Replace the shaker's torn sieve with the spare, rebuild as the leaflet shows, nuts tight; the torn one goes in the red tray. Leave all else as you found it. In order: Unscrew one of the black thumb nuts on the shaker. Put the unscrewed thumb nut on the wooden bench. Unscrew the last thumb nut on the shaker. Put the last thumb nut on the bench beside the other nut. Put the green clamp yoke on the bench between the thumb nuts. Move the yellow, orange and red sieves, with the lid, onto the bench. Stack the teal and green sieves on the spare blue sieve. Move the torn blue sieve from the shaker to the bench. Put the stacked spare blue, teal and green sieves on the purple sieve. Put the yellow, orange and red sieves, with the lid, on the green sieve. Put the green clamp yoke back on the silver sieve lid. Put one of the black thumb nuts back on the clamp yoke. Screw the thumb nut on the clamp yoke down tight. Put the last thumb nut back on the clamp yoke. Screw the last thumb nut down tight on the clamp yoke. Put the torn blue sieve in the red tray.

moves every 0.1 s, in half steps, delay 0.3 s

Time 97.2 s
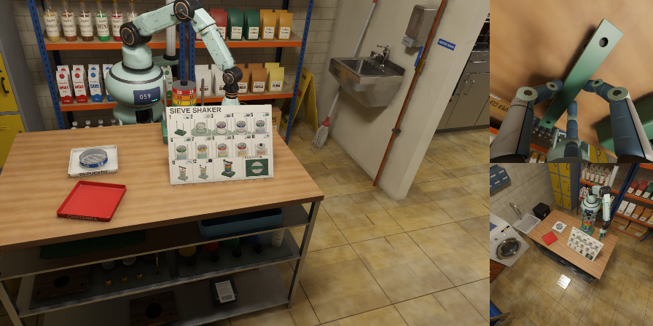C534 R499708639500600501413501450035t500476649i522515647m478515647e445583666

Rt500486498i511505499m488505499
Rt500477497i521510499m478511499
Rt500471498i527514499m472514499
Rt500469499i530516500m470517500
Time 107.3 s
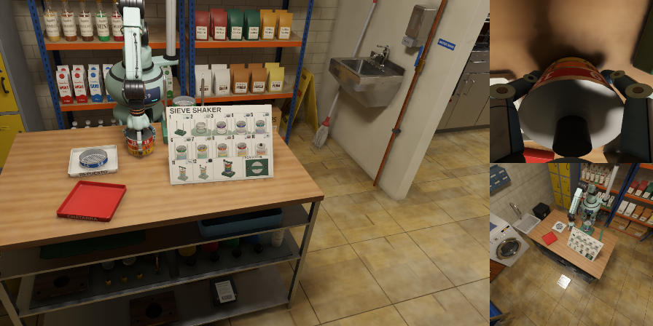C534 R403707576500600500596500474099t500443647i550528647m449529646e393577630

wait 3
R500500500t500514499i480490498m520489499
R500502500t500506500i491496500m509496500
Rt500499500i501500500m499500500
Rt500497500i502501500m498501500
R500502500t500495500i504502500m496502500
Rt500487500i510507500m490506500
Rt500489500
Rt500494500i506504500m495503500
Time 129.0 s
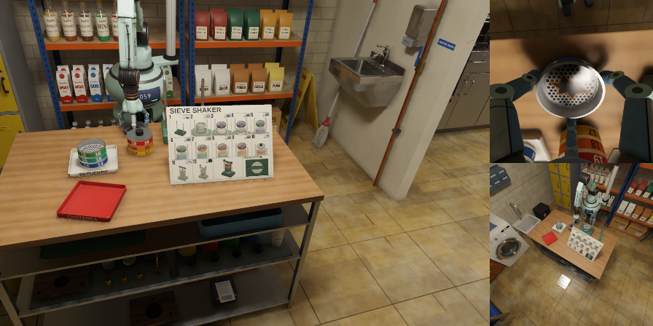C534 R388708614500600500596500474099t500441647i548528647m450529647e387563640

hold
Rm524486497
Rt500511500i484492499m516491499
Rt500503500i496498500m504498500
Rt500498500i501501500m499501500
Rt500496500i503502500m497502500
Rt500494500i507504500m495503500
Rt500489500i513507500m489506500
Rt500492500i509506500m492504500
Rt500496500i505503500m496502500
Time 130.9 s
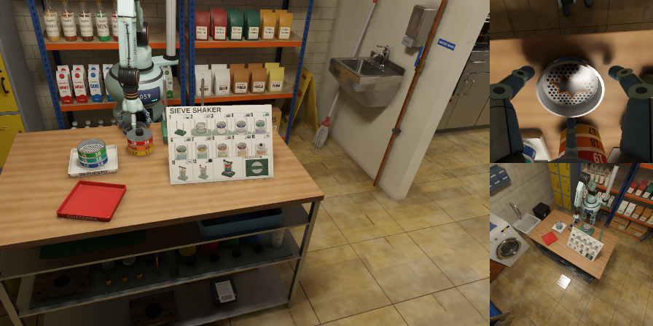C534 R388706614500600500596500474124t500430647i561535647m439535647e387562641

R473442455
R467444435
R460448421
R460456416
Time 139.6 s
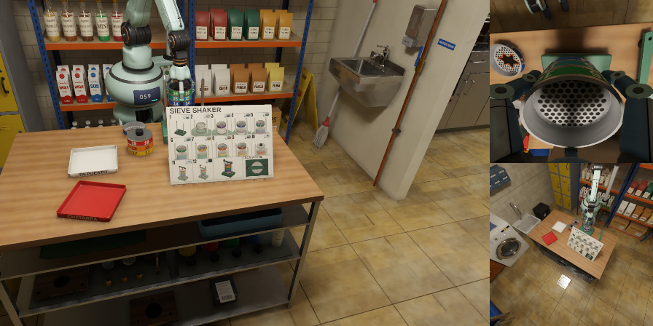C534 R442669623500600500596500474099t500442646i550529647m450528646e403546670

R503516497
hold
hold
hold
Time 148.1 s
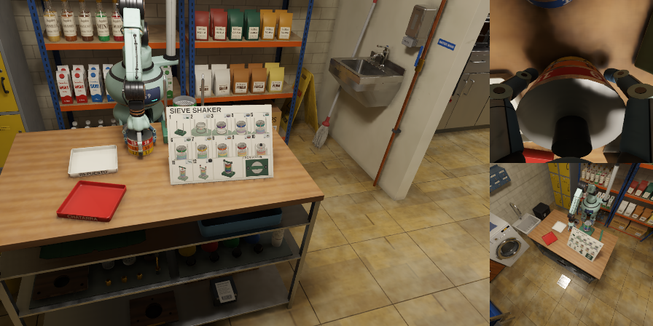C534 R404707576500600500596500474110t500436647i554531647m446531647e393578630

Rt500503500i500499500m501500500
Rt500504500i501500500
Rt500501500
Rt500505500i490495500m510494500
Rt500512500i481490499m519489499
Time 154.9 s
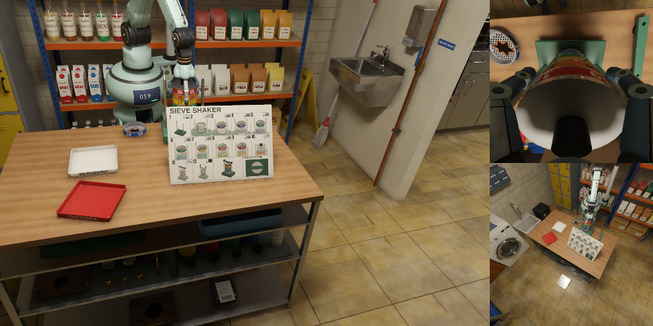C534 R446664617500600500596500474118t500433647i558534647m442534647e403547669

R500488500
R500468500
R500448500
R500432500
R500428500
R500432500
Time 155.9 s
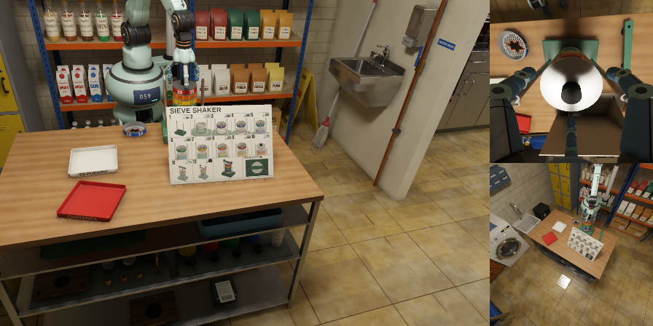C534 R446645617501600500596499474118t500433647i558534647m442534647e398542676

hold
R502482504500506500500t500513500i490494500m509494500
R508464512500514500500
R520464529500522500500i491494500m509495500
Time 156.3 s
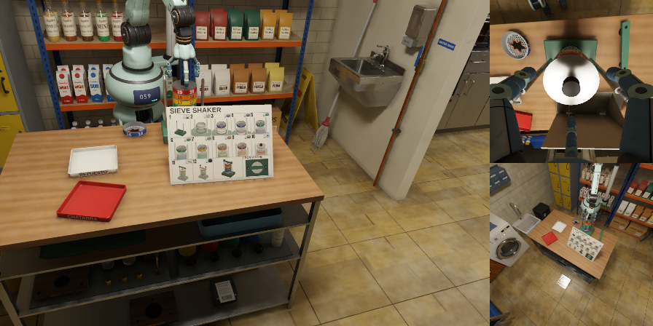C534 R446642617500600500596500474118t500433647i558534647m442534647e397542677

R532476548501532501500t500504500i490494500m510495500
R548490567501548501500t500503500i490494500m510495500
R558504576500560500500t500504500i490495500m510494500
R564518576500570500500t500507500i496498500m504497500
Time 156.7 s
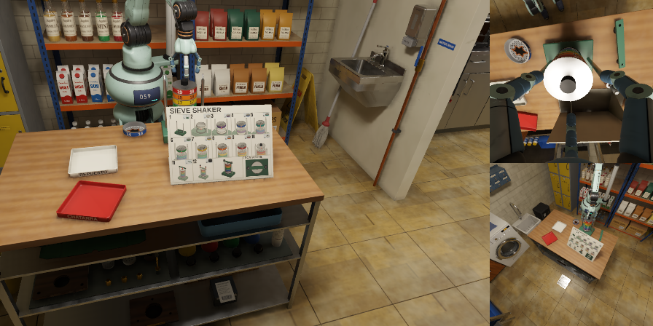C534 R448637620500600500593500464096t500445647i549528647m450528647e396540680

R566532567500576500500t500508500i495498500m504497500
R568552550500582500500t500501500i497498499m503498499
R567568533500584500500t500504499i490494498m510494498
R563580516501588499500t500505500i499499500m502499500
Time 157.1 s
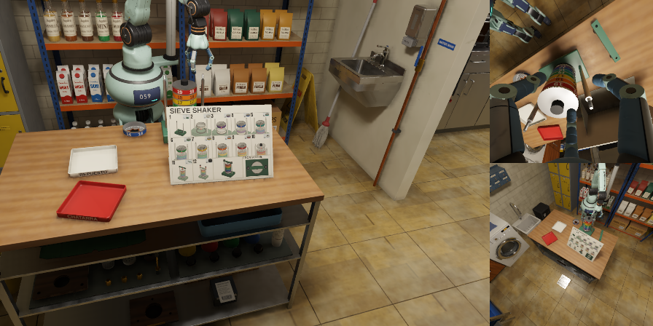C534 R461637635500600500570500428077t500450647i539522647m461523647e399540684

R558586504500588497500t500505500
R555592496499588499500t500502500i500500501m501500500
R552592490499586499500t500501500i502501500m499501500
R550594489499582499500t500501500
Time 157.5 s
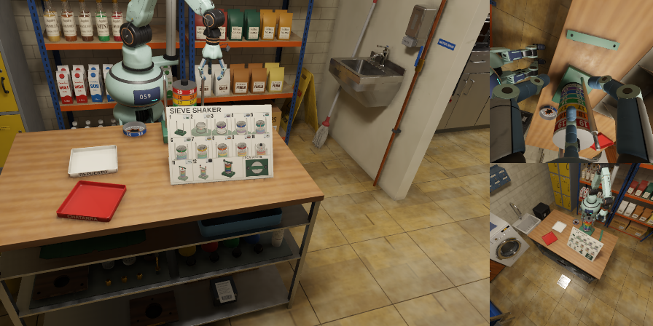C534 R475651643499600500513500401064t500456646i532519646m467519646e411545681

R549594487499576499500
R546590488499566499500
R540586488499558499500
R533576490498544496500
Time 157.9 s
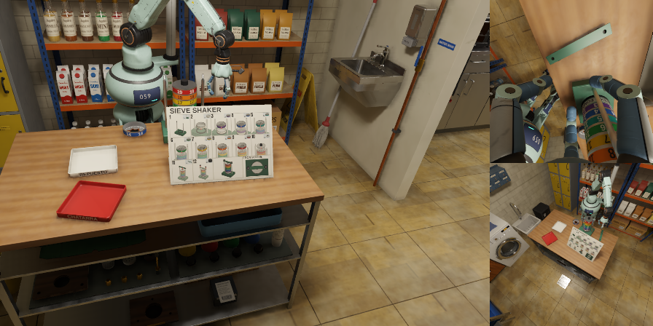C534 R487671642499600500449500414065t500458646i535520647m465520646e426557674

R528564490498532496500
R515548492499518499500
R505538497
R501522499
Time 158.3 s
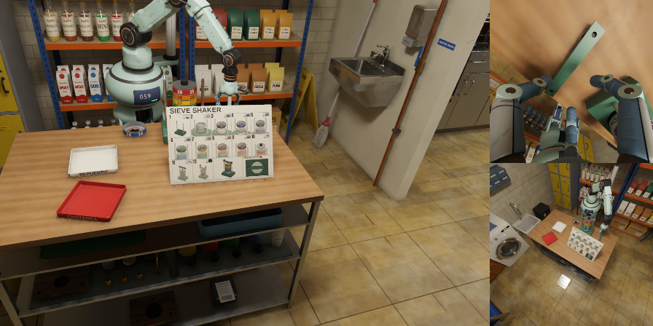C534 R496689640499600500418500443066t500459646i536521646m465520646e438571669

hold
R499500499500502500500
hold
R500500500
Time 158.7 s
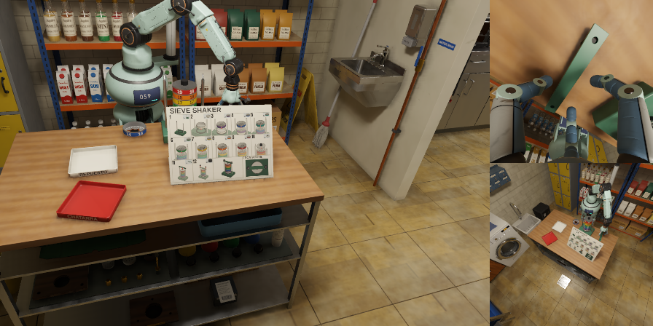C534 R499698639500600500413500450066t500459646i536521646m465520646e442577668

R500502500
R500514500
R501526501
R501534501
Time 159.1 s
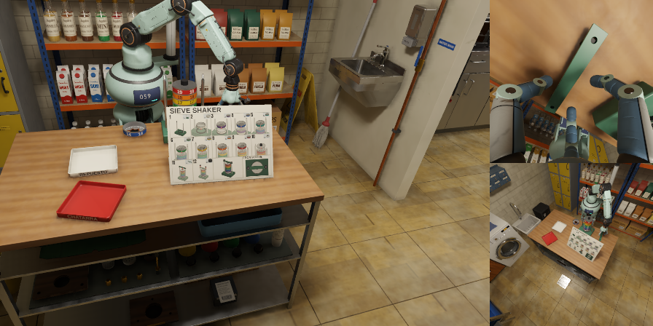C534 R499698639500600500413500451066t500459646i536521646m465520646e442577668

R500534500
R500530500
R500524500
R500514500
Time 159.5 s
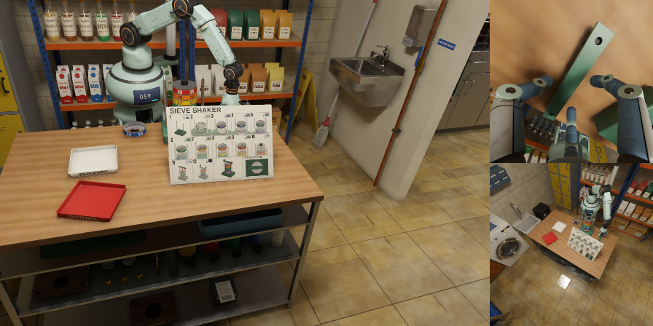C534 R499704639500600500413500451066t500459646i536521646m465520646e443580667

hold
hold
Rt500508500i495497500m505497500
Rt500504502i496498501m504498501
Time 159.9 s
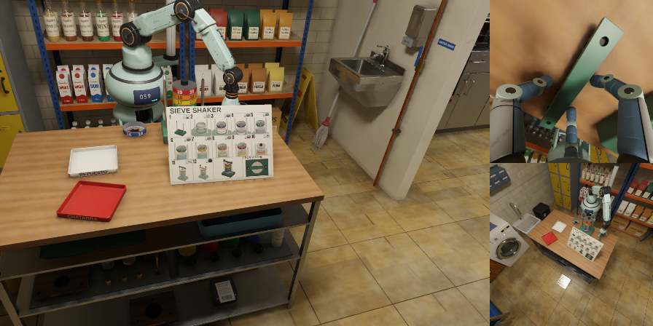C534 R499708639500600500413500451066t500459646i536521646m465520646e445583666

Rt500504502i496498501m504498501
Rt500504502i496497501m504497501
Rt500506501i495497500m505497500
Rt500507501i494497500m506497500
Rt500508499i494497499m506497499
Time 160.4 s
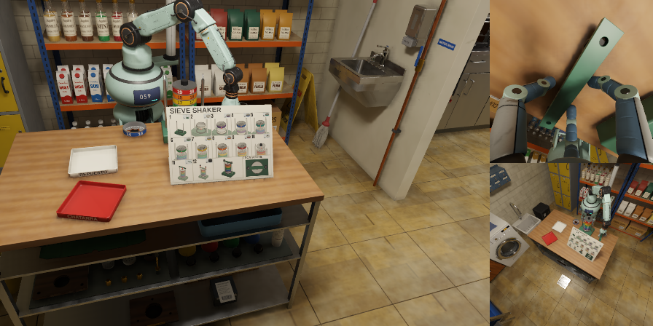C534 R499708639500600500413500451056t500464648i532518647m469518647e445583666

Rt500509499i494497499m506496499
Rt500509498i495497499m506496499
Rt500509498i495496499m505496499
Rt500510498i496495499m505495499
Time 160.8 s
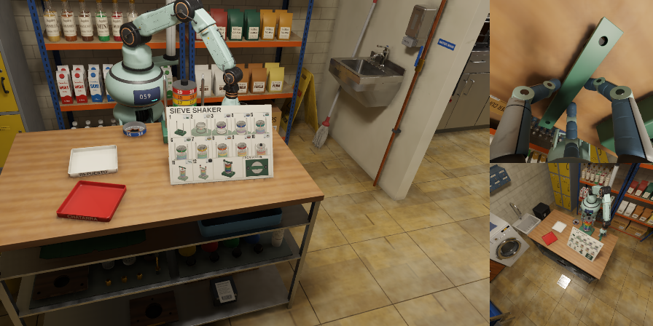C534 R499708639500600500413500451041t500473649i525515647m475515647e445583666

Rt500510497i496493499m504493498
R500498500t500511497i496492499m504491498
R500490500t500513495i496491498m504490497
R499478499t500514495i495490497m505490497
R496462499500496500500
R489448498500492500500
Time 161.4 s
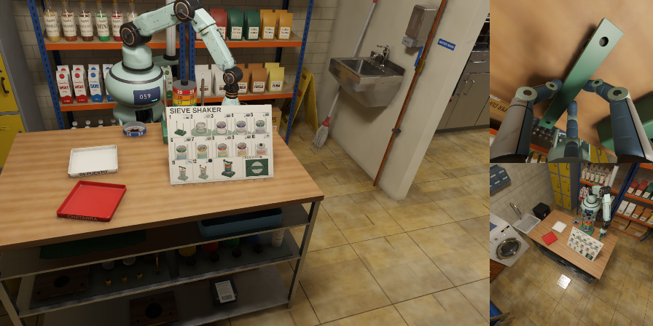C534 R499708639500600500413500451036t500475649i523515648m478514647e445583666

R477434498500488500500
R469422496500480500500
R464412495500472500500
R461410495501470501500
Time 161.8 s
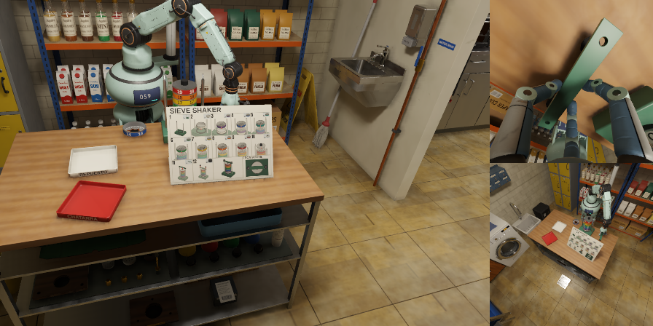C534 R498700639500600500414500448035t500475649i522514648m478514647e442578667

R461414495501468501500
R461418495501466501500
R463418494501464501500
R466422493501464501500
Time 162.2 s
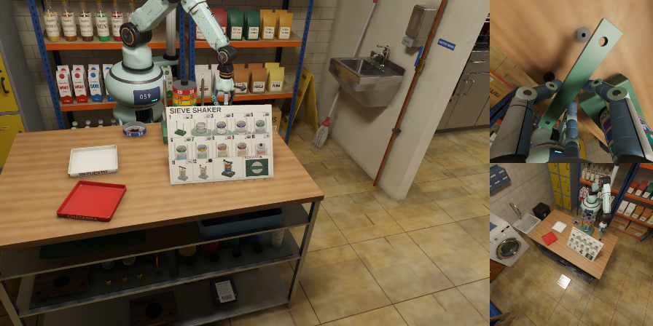C534 R490681638500600500426500433035t500475649i522514648m478514647e431563670

R467426492500464500500
R468428490500466500500
R467426492501466501500
R465426491501464501500
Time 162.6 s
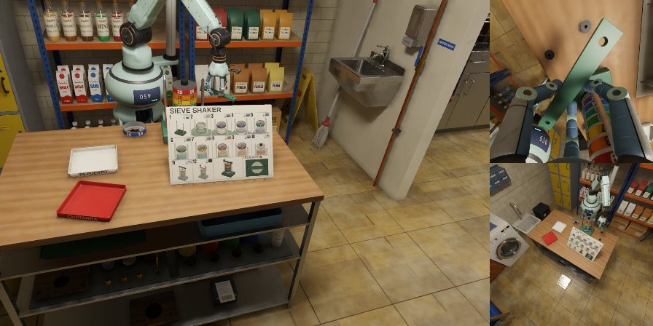C534 R481664637500600500446500416035t500475649i522514648m478514647e420553674

R465426488500464500500
R464430484500466500500
R459432477500466503500
R454434470500466503500
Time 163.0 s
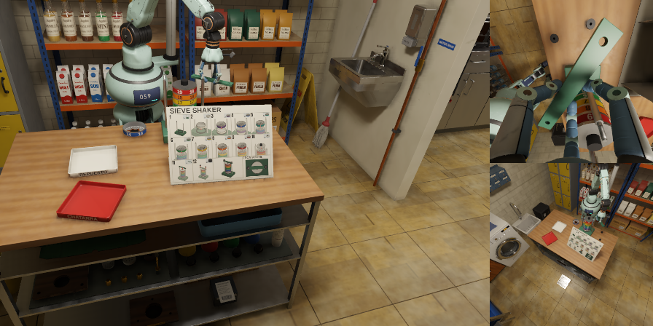C534 R474647635501600500471500404035t500475649i522514647m478514647e410546678

R445444459500468500500
R438458452500470500500
R438478450501472501500
R442496451501476501500
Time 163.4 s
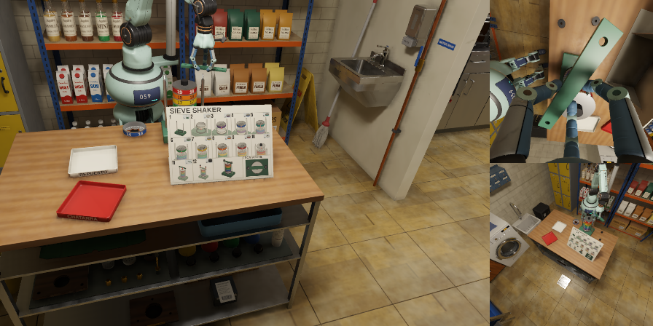C534 R465632630500600500498500400035t500475649i522514647m478514647e401541681

R454512459499484501500
R469522472499488501500
R484530485
R493530493500496500500
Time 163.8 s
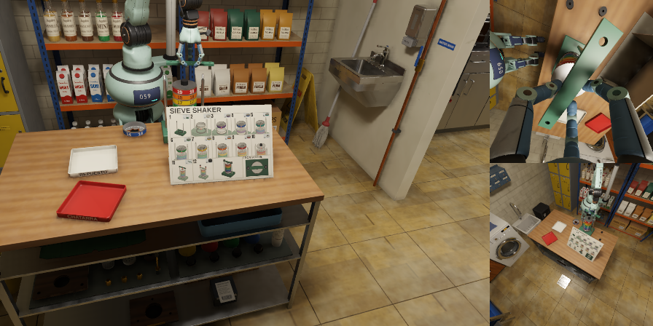C534 R451627619500600501519501402035t500475649i522514647m478514647e395540681

R499518499
hold
hold
hold
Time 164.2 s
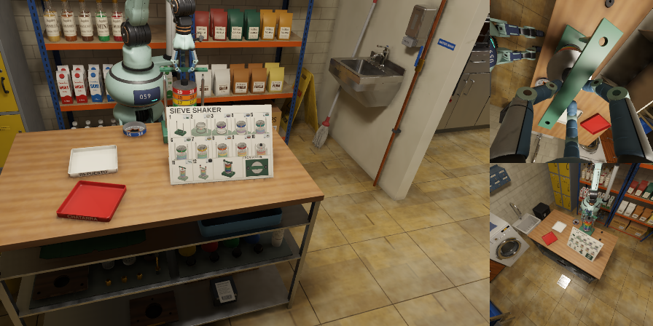C534 R446633615500600500525500403035t500475649i522514647m478514647e396541678

R500500500
R500504500503498500500
R499508499504498498500
R500508497
R500508500
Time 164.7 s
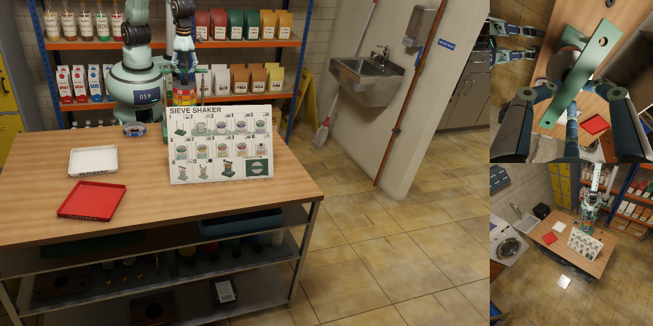C534 R446634615500600500525500403035t500475649i522514647m478514647e396541678

R499510501
R500510500
R500510500
R500510500
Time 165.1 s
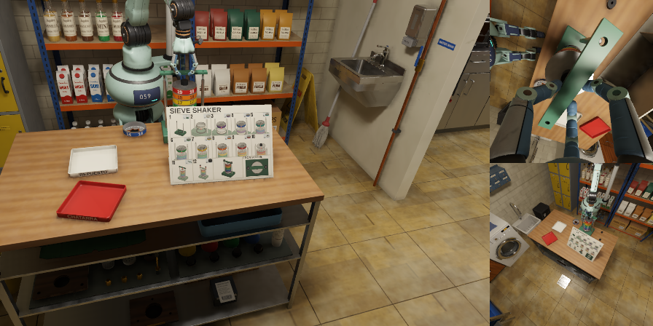C534 R446636615501600502526502404035t500475649i522514647m478514647e396541677

R500510500
R500510500
R500510500
R500510500
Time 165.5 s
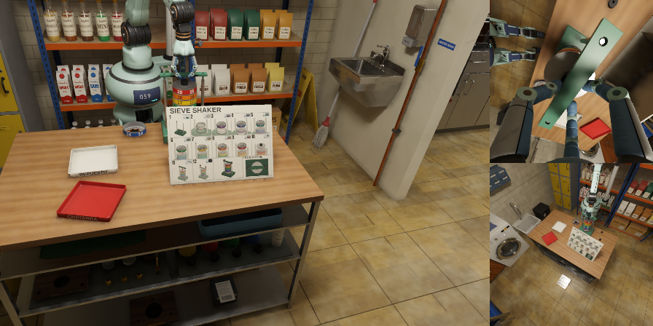C534 R446638615501600502526502404035t500475649i522514647m478514647e397541676

R500510500
R500508500
R499506501
R499504501
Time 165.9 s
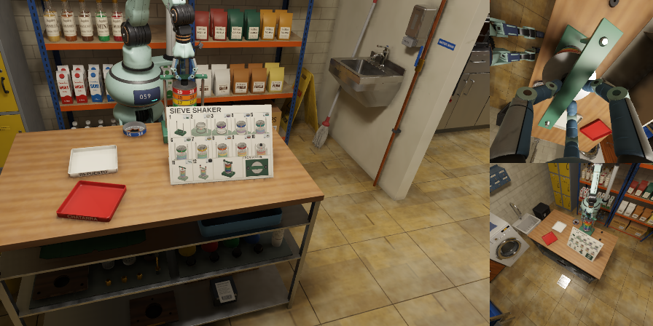C534 R446641615501600502526502404035t500475649i522514647m478514647e397542675

R500502500
hold
hold
Rt500510497i499499499m504494498
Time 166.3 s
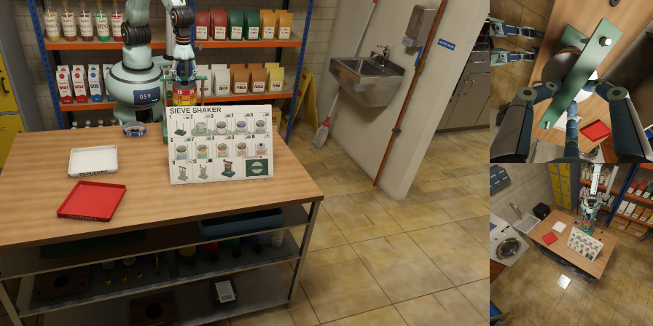C534 R446642615501600502526502404035t500475649i522514647m478514647e398542675

Rt500503499i500499500m501498499
Rt500499500i501500500m499500500
Rt500496500i503500500m497501500
Rt500495500i504502500m495502500
Rt500491498i508503499m491503499
Rt500495498i505502499m494502500
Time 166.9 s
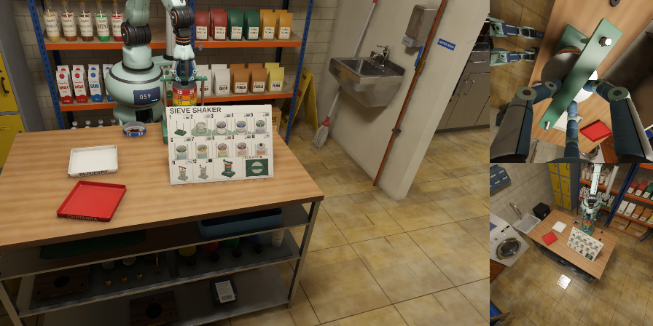C534 R446642615501600502526502404038t500473649i523515648m478515647e398542675

Rt500499498i501499499m499499500
Rt500502499i498498500m502498500
hold
R500496500t500502500m502499500
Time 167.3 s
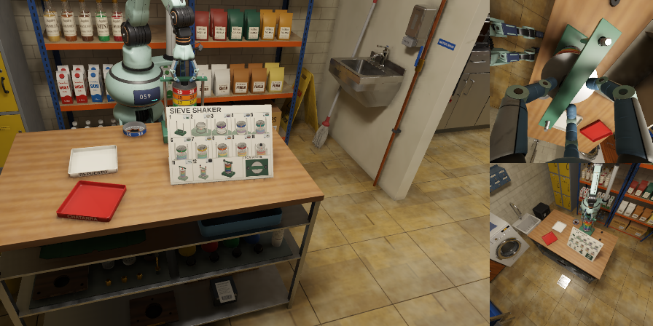C534 R446642615501600502526502404051t500467647i529517647m471517647e398542675

R500478500
R500460500
R500452503500498500500
R502452507500494500500
R511462521500486500500
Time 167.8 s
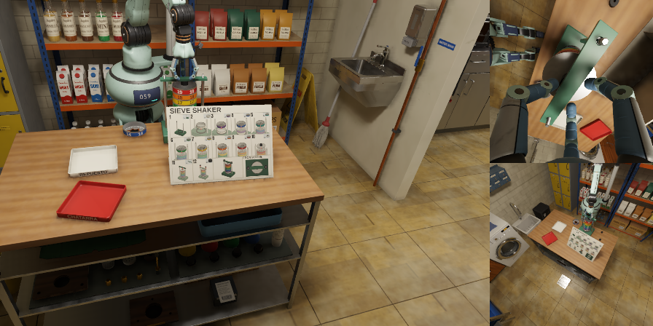C534 R446639615501600502526502404046t500469647i527516647m473515647e397542676

R519472541500478500500
R530488562500468500500
R537506576500458500500
R544528580501448499500
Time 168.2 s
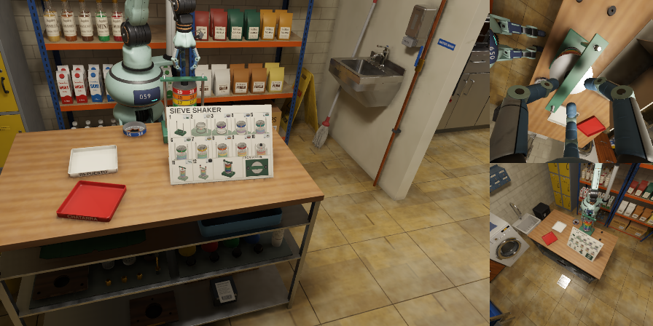C534 R448630618501600502534501406046t500469647i527516647m473515647e395540680

R545546573501440499500
R546562563501434499500
R545572554500430497500
R545580549500426497500
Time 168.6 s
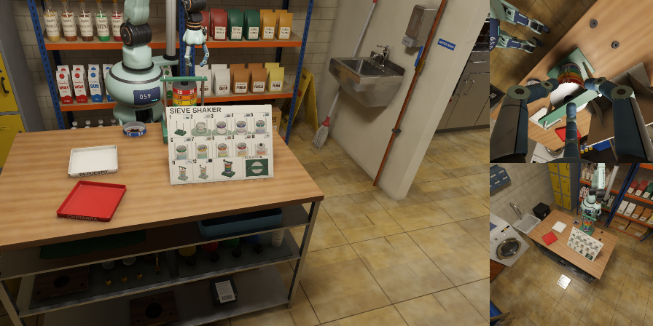C534 R456633635501600501564501423046t500469647i527516647m473515647e395538685

R545582540501426499500
R546584533501428499500
R545584527500428497500
R547584523499428499500
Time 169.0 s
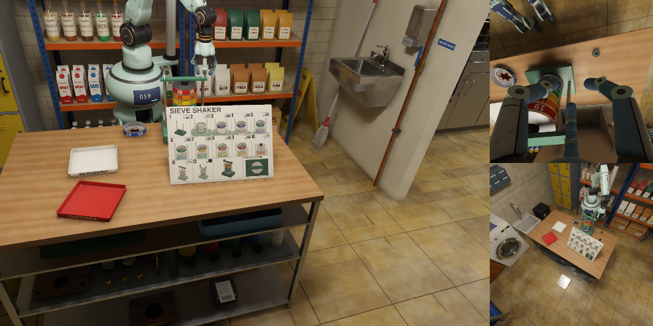C534 R467649646500600501595500468046t500469647i527516647m473515647e402541684

R549588520499430499500
R549588514500434497500
R547588513500438497500
R543584509500448497500
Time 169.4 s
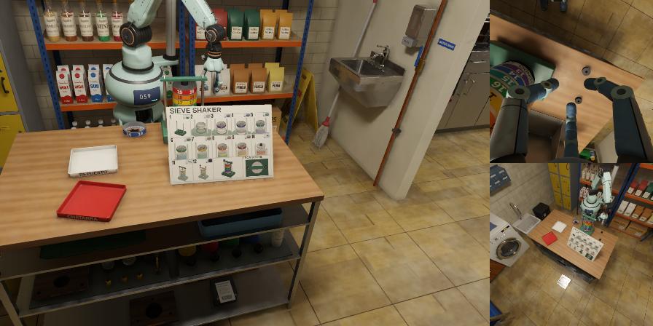C534 R477668652499600501597501523046t500469647i527516647m473515647e417548680

R536578505499458499500
R526568501499468499500
R520560502500476497500
R510548501501486499500
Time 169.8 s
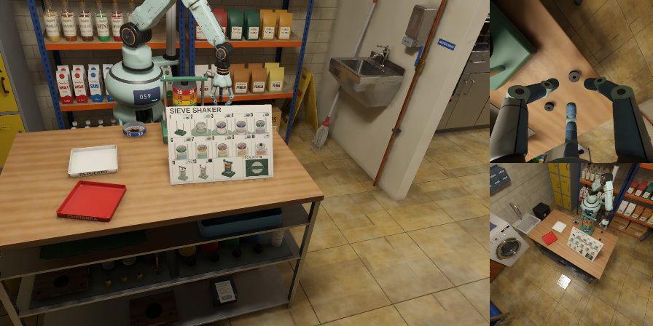C534 R487688655500600500578500562046t500469647i527516647m473515647e432560677

R501534501
R499518499
R499506499499500499500
R500500500
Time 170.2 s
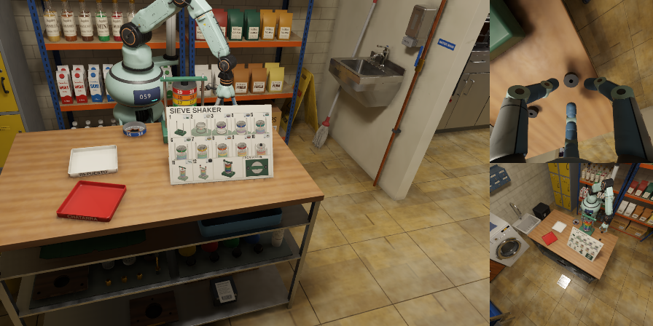C534 R491700655500600501567500574046t500469647i527516647m473515647e440570674

hold
hold
hold
R500520500
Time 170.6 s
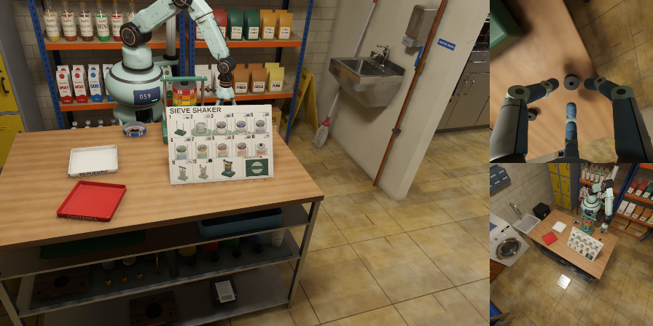C534 R491701655500600500567500574046t500469647i527516647m473515647e441571674

R501538499
R503540500
R503532500
R500518500
hold
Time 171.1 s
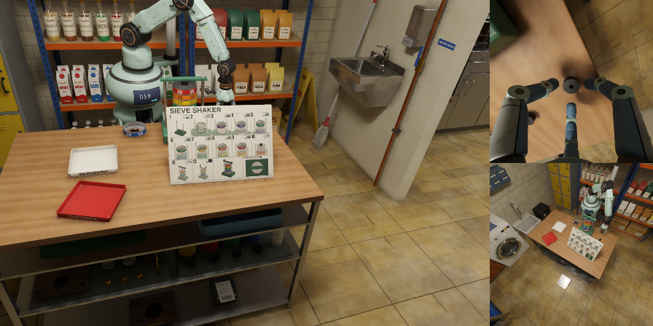C534 R491706655500600500567500574046t500469647i527516647m473515647e442574673

R499502501
hold
hold
hold
